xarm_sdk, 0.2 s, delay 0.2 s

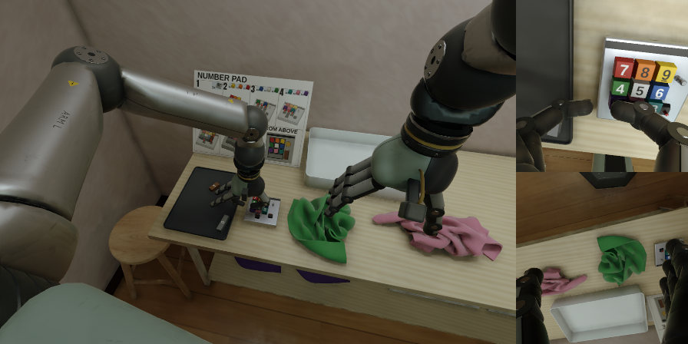R 396 -76 1130, 0 0 -100, 0 100 0, 126, tips 0 -75 145, 23 74 147, 0 74 147, -23 74 147. L 515 210 836, -1 5 -100, 18 -98 -5, 16, tips 0 17 129, 23 -102 129, 0 -16 130, -23 -103 129. Base. Camera 129 29 1456, 63 24 -74, 35 -93 0
right.set_servo_cartesian([395.7, -75.9, 1129.8, -179.9, -0.1, -180.0])
right.set_gripper_position(850)
right.move_thumb(0.0, -75.3, 145.1)
right.move_index(23.0, 73.6, 146.7)
right.move_middle(0.0, 73.6, 146.7)
right.move_ring(-23.0, 73.6, 146.7)
left.set_servo_cartesian([515.3, 210.2, 835.8, -177.0, 0.3, 10.2])
left.set_gripper_position(109)
left.move_thumb(0.0, 17.5, 128.7)
left.move_index(23.0, -102.3, 129.1)
left.move_middle(0.0, -16.4, 130.2)
left.move_ring(-23.0, -102.7, 129.1)
base.move(0.0, 0.0, 0.0)

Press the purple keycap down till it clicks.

right.set_servo_cartesian([396.4, -75.9, 1129.6, -179.9, -0.1, -180.0])
left.set_servo_cartesian([507.1, 217.7, 853.2, -176.6, 0.5, 8.6])
left.set_gripper_position(142)
left.move_thumb(0.0, 20.9, 131.6)
left.move_index(23.0, -102.2, 129.1)
left.move_middle(0.0, -17.4, 131.2)
left.move_ring(-23.0, -103.0, 129.3)
base.move(0.1, 0.0, 0.0)
